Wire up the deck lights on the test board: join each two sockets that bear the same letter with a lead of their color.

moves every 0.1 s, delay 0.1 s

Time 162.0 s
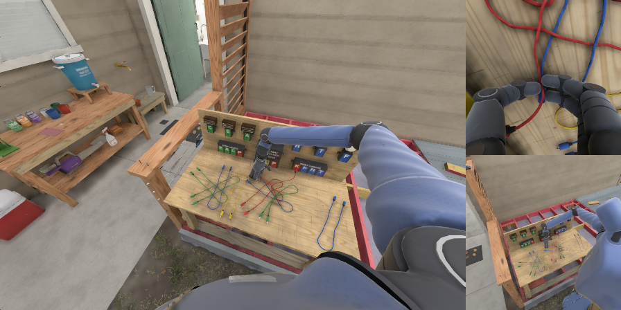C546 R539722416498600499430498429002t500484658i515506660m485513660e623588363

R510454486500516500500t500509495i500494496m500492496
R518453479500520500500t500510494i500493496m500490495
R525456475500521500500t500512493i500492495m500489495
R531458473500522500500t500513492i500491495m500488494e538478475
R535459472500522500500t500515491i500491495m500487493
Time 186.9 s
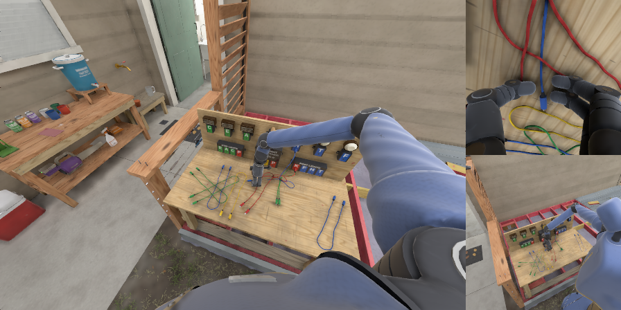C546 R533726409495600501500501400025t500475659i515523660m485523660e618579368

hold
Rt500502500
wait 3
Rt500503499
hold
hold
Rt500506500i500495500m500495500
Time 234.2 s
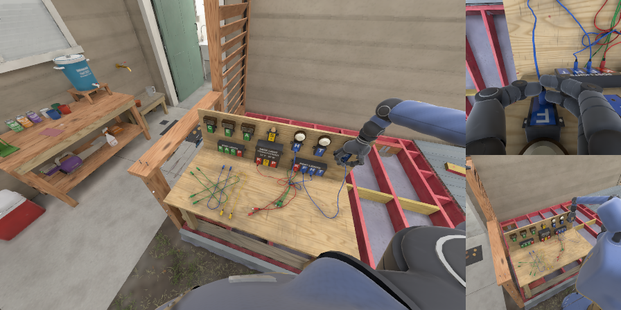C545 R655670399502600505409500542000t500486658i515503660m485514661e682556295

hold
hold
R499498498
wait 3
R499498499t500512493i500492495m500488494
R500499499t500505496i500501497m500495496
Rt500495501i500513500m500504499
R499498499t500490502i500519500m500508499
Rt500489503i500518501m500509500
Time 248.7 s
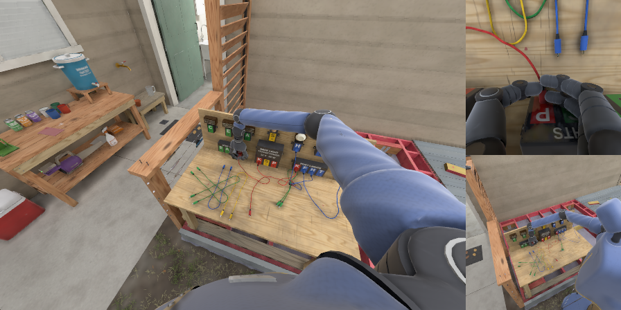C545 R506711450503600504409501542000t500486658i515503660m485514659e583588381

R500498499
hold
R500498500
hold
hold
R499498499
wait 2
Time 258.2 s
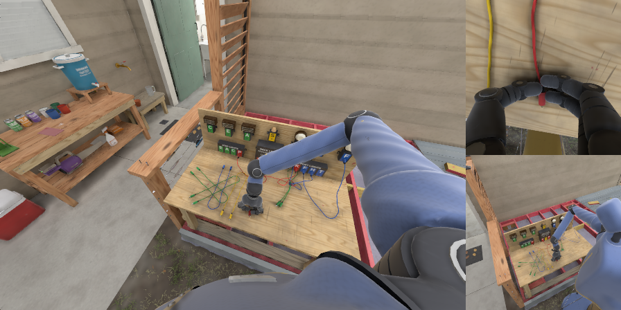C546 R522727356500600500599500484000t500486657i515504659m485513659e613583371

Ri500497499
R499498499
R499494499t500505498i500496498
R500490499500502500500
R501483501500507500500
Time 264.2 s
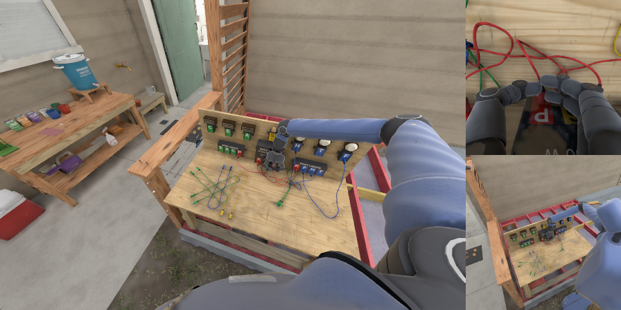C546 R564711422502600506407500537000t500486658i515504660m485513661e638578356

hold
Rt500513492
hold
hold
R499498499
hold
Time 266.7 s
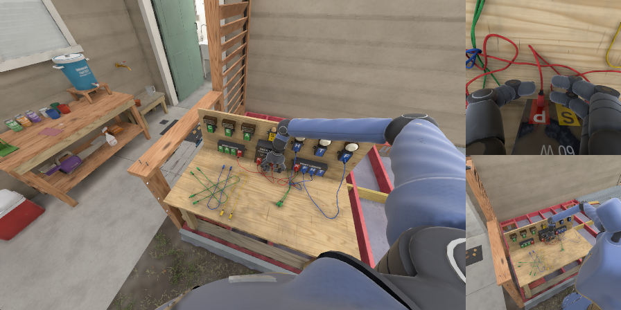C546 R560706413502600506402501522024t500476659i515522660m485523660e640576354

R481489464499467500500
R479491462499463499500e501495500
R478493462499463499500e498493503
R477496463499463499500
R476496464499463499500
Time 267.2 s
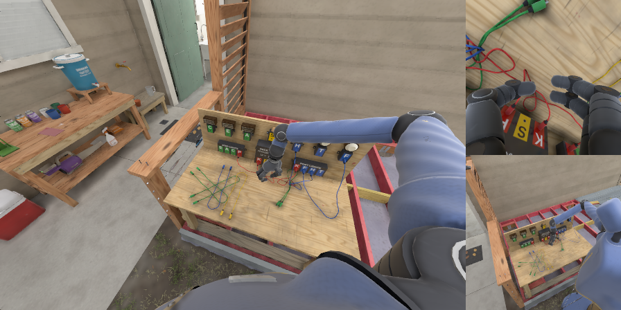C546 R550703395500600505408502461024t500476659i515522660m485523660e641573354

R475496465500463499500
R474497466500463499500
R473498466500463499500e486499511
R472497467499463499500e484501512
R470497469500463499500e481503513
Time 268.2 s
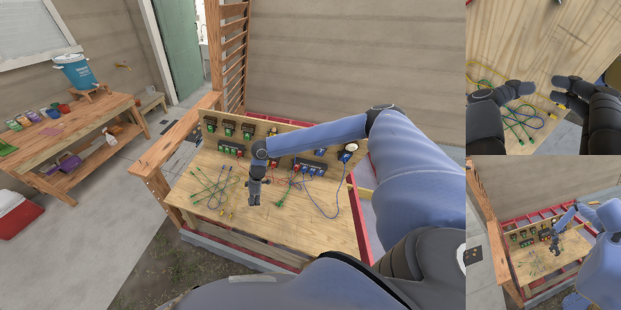C546 R519702363498600504522504402024t500476659i515522660m485523660e620575369

R464503476500464500500
R464506478501463500500
R465512480501463500500e466510514
R467517482501464500500e467511512
R474521487501471500500
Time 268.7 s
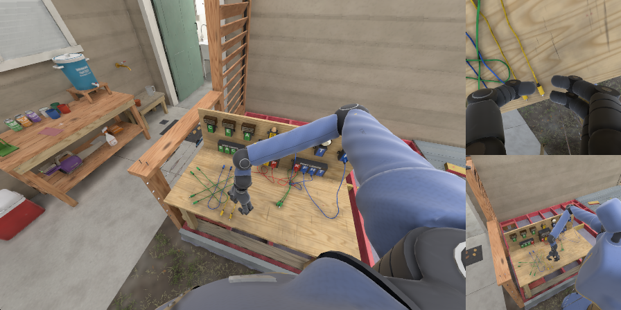C546 R500707353496600503578505438024t500476659i515522660m485523660e600581377

R482522492500480501500
R491518496500488501500
R497512497500494501500
R499506498
R499501499
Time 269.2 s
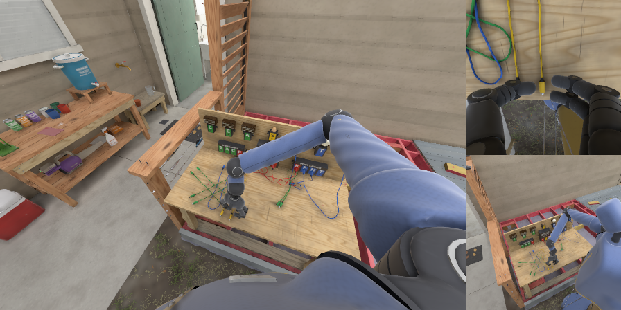C546 R496716350495600502590505456024t500476659i515522660m485523660e595587377

hold
hold
hold
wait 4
R498501499501499500500t500502500i500498500m500498500
R497504499501498501500t500503498i500498499m500498499
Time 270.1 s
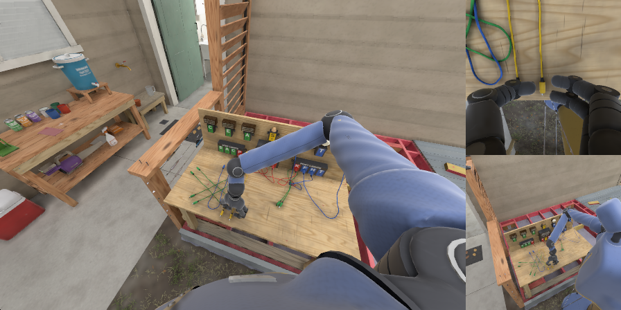C546 R495717350494600502590506457024t500476659i515522660m485522660e595587377

R496509499502496502500t500502500i500498500m500498500
R497513499502494504500t500503498i500497499m500497499
R498515498502495504500t500499500i500500501m500500501
R499515499501496503500t500500501
R499512499
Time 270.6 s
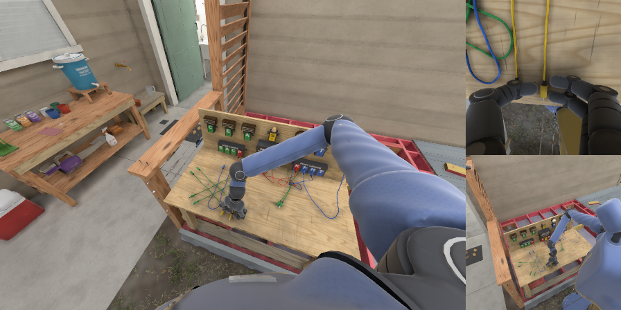C546 R494723350490599504593511464019t500478657i515520660m485520660e598592375

R499507499t500500501
hold
hold
Rt500504500i500496500m500496500
Rt500505500i500495500m500495500
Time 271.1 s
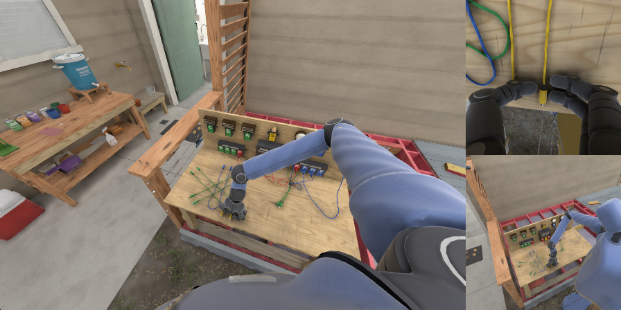C546 R494726350489599504593512465019t500478659i515520660m485520660e599594374

Rt500505500i500495500m500495500
Rt500504500i500495500m500495500
R499499499t500503500i500495500m500495500
Rt500503500i500495500m500495500
Rt500499500i500495500m500500499
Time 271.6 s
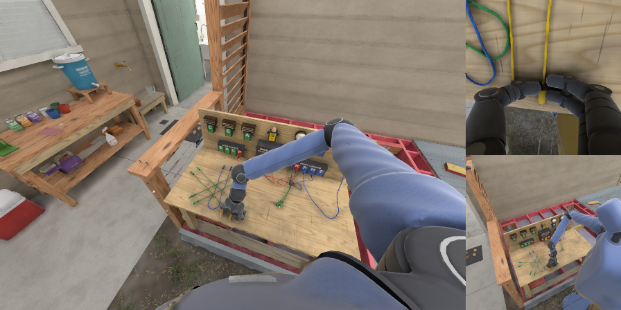C546 R494726350489599504593512465005t500484659i515512660m485513661e599594374

Ri500495500
Rt500503498i500498499m500497498
Rt500508496i500496497m500492497
Rt500513492i500493494m500488495
Rt500513492i500492494m500488494
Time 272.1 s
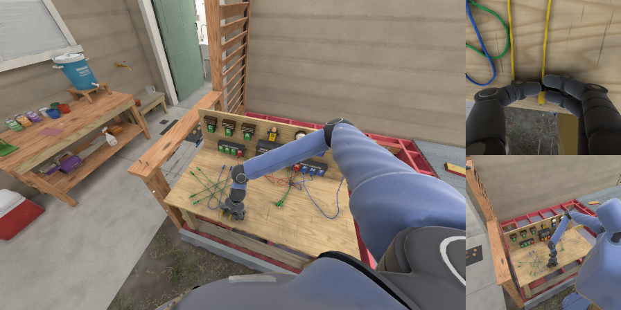C546 R494726350489599504593512465002t500485658i515508659m485512659e599594374

Ri500492495m500488495
hold
hold
Rt500513492
R500497499i500493496
R500492499501501500500
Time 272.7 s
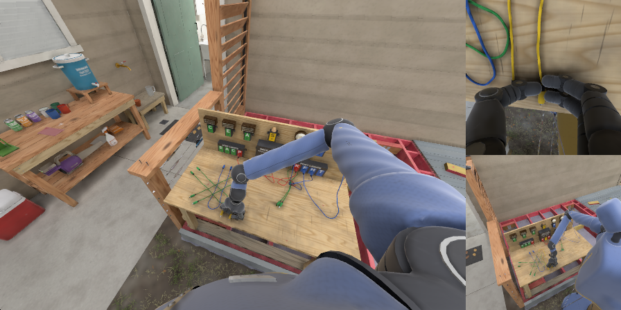C546 R494726350489599504593512465001t500486658i515507658m485512660e599594374

R501485501500505499500
R503477503500511499500e504486503
R508473508500520499500e510482502
R514473514499529499500e516483499
R518477521498535499500e519486496
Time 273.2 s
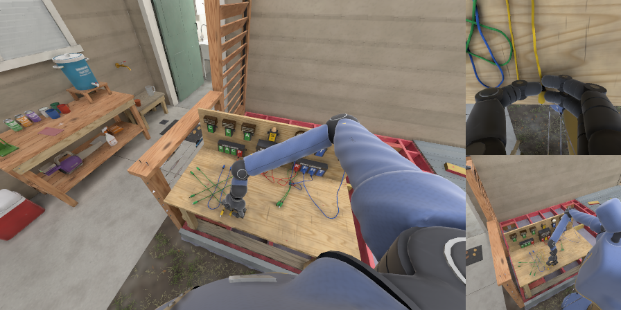C546 R497716353491599506583511445001t500486659i515506658m485512660e603587375

R521483525498538499500e521487495
R522487527498538499500
R523490527498537499500
R523492526499537500500
R523492526499537500500
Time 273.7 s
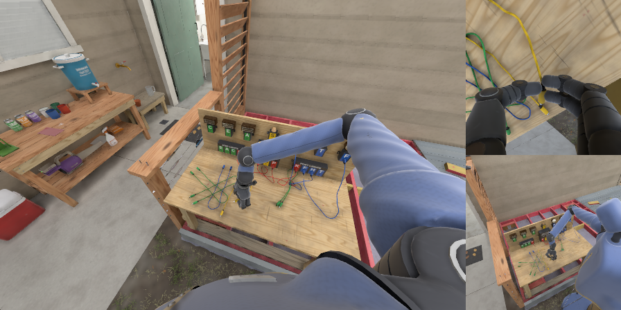C546 R509709368496600507529508405001t500486659i515506658m485512660e613582371

R524493527499537500500e520494491
R524494528499537500500e518493492
R524494527499537501500e518495490
R523494527499537501500e517497490
R524495527499537501500e517497490
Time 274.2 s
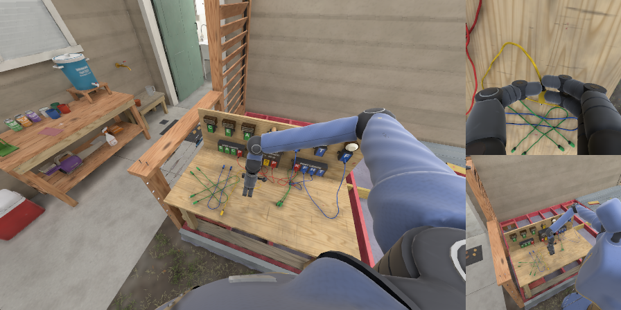C546 R522706382500600506461506408001t500486659i515506658m485512660e623579366

R524496527500536501500
R524495528500537501500
R523496527500537501500
R523496527500537502500
R523497528500537502500e512499492
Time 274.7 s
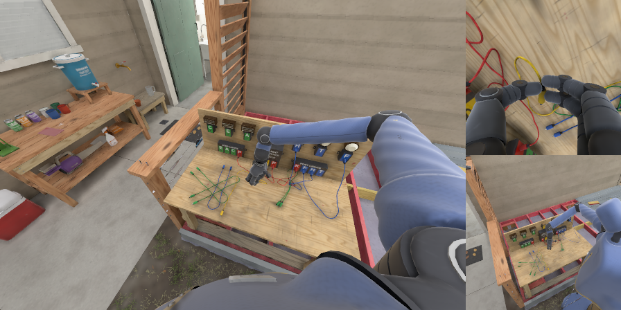C546 R535704398501600505411503454001t500486659i515506658m485512660e630579361

R523498530501537502500e508500494
R522501530501537501500e506503495
R519505527501533501500e503506496
R513510522501525501500e499507499
R508512516501516500500e497509500
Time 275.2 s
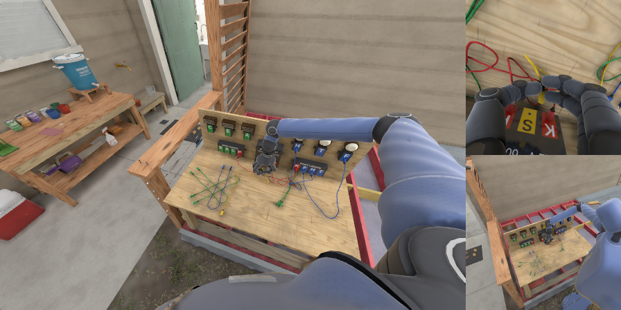C546 R547706413501600505402501518001t500486659i515506658m485512660e632580359

R504511509501508500500e497509500
R502507504501503500500
R500502500501501500500
hold
hold
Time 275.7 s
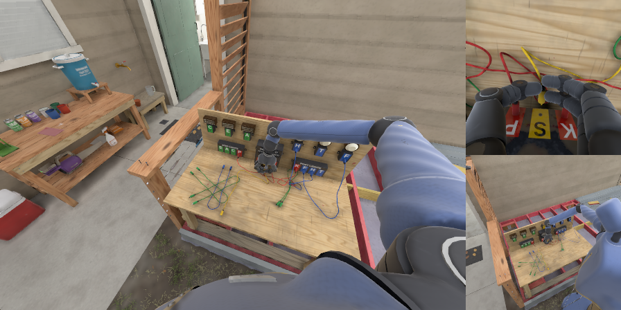C546 R549711417502600505404500529001t500486659i515506658m485512660e632582359

hold
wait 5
R500498500
R500498502500501500500
R500498504
R500498504500501500500
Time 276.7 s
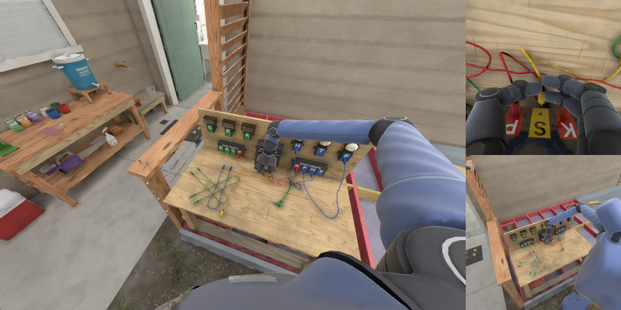C546 R549711418502600505404500530001t500486659i515506658m485512660e631582359

R501498505500501500500
R501498505500502500500
R500498504
R500498503
R501498504
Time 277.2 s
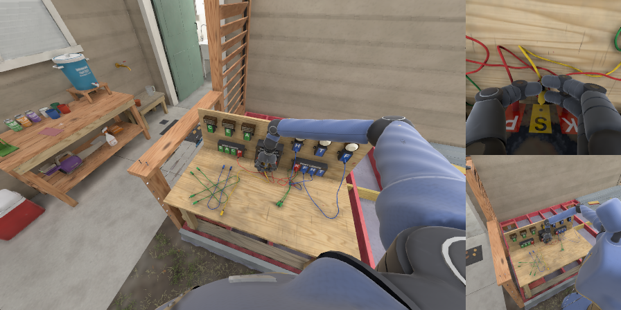C546 R550711421502600505405500532001t500486659i515506658m485512660e631582360

R501498504
R501498504
R501498503
R501498503
R501498503
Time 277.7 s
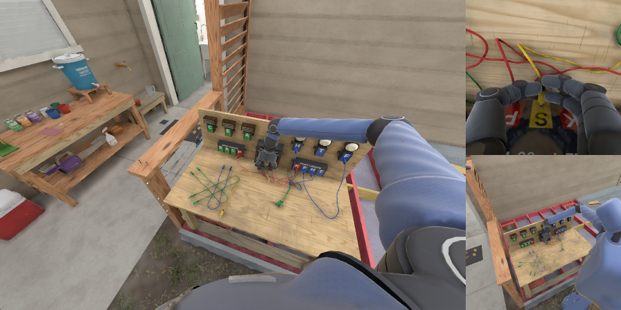C546 R551711423502600505405500532001t500486659i515506658m485512660e630582360

R501498504
R501498504
R501498505
R502498506
R503498507
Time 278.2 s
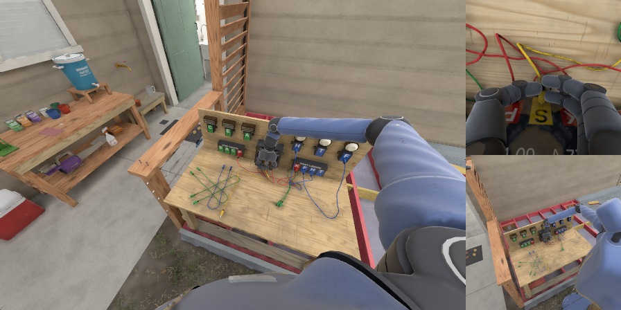C546 R551710425502600505405500531001t500486659i515506658m485512660e630582361

R503498508
R503498509
hold
hold
R499498499
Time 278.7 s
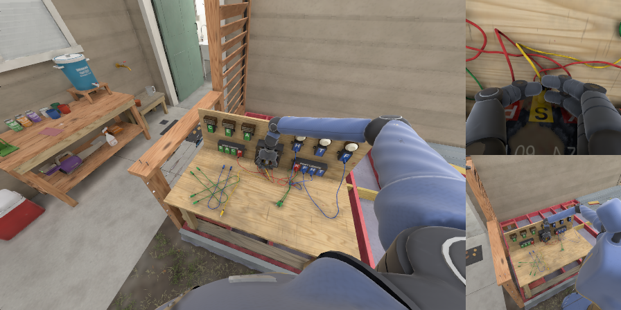C545 R552710427502600505405500531001t500486659i515506658m485513660e629582362

hold
hold
R500498500
hold
hold
R499498499
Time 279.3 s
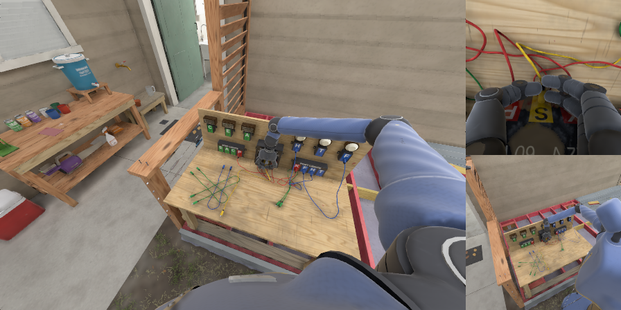C546 R552710426502600505405500532001t500486659i515506658m485512660e629582361

hold
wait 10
R500498499t500513492i500493496m500487494
R500497499t500509494i500498498m500492496
Rt500499498i500508501m500501499
Rt500491500i500515502m500509500
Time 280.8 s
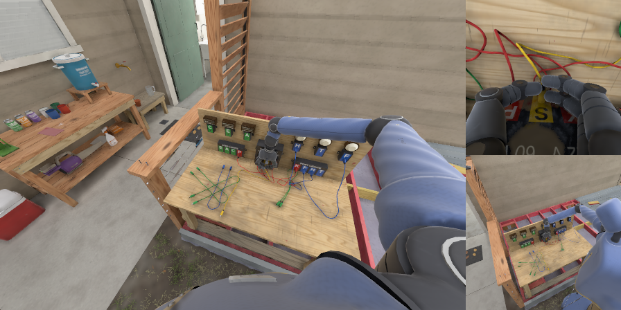C546 R552710426502600505405500532001t500486659i515507658m485513660e630582361

R500497499t500489501i500516502m500510500
Rt500490501i500511501m500510500
Rm500505500
R499499498m500501500
Rt500498500
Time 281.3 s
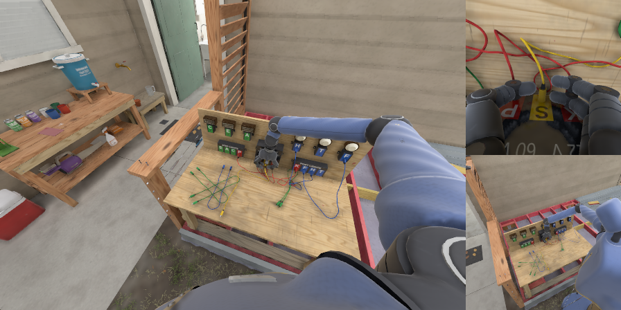C546 R552710426502600505405500532025t500475658i515523660m485523660e630582361

hold
R500499498
R499495496500499500500t500499501
R497491492500497500500
R492486485500492500500t500501500
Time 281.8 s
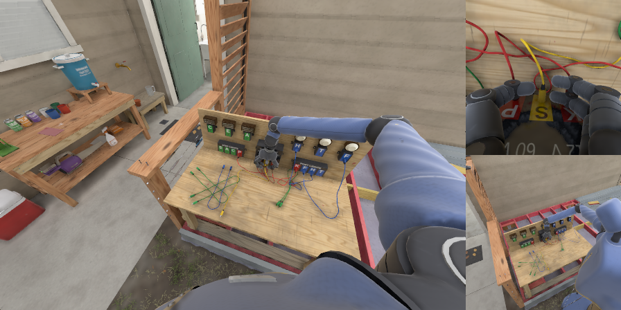C546 R552709425502600505405500531026t500474659i515523660m485522660e630581360

R488485478500486500500t500502500
R483486471500477500500
R479488467499468500500
R475491465499464500500e499494502
R474494466499464500500e496495504
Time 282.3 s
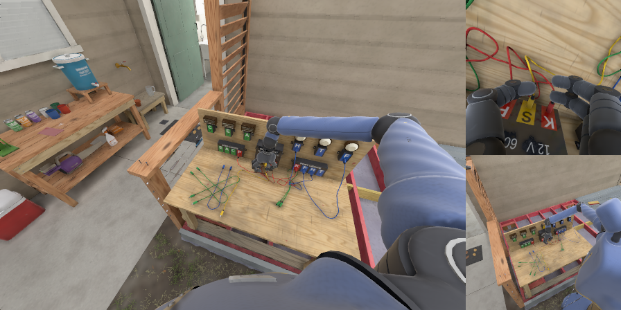C546 R543703412500600505400500490024t500476659i515523660m485522660e632578360

R473496467499464500500e494498505
R472497468499463500500e490500507
R472497468499463499500e488499509
R471497468499464499500e486500510
R470498469499464500500e483500511
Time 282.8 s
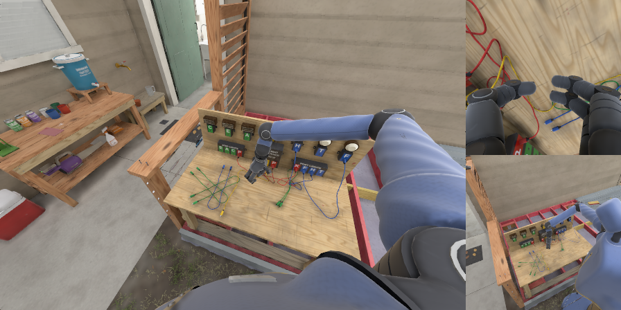C546 R529701395498600503429501430024t500476659i515523660m485522660e626577364

R468498471499464500500e480502512
R468498472500464499500e478503513
R468500472500464499500e475503514
R468500472500464499500e474502514
R467500472500464499500e472503514
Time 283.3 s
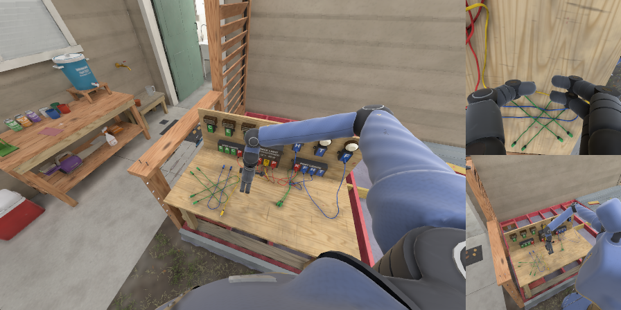C546 R513701380498600501488500401024t500476659i515523660m485522660e613577372

R467502472500464499500e469504514
R468503473500464499500e467503514
R467505474500464500500e464503513
R467507475500464500500e464507511
R467511476500464500500e463511509
